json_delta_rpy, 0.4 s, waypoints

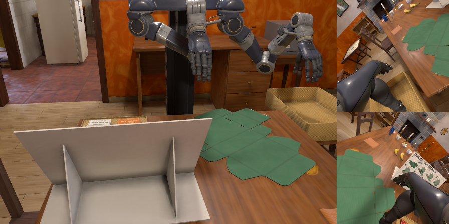R 494 6 1008, 0 0 -100, 100 0 0, 96, tips 15 -12 123, 21 106 124, 4 106 125, -13 107 122, -28 104 102. L 352 462 940, 0 0 -100, -100 0 0, 96, tips 15 12 123, 21 -106 124, 4 -106 125, -13 -107 122, -28 -104 102. Base. Camera 1430 -202 1304, -90 8 -43, 9 100 0

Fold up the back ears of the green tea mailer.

{"right": {"position": {"x": -0.6, "y": -0.6, "z": 0.4}, "rotation": {"roll": 0.1, "pitch": -0.1, "yaw": 0.0}}, "left": {"position": {"x": -0.6, "y": -0.5, "z": 0.5}, "rotation": {"roll": 0.1, "pitch": -0.1, "yaw": 0.0}}, "base": {"forward": -8.4, "left": 73.9, "turn_left": 0.8}}
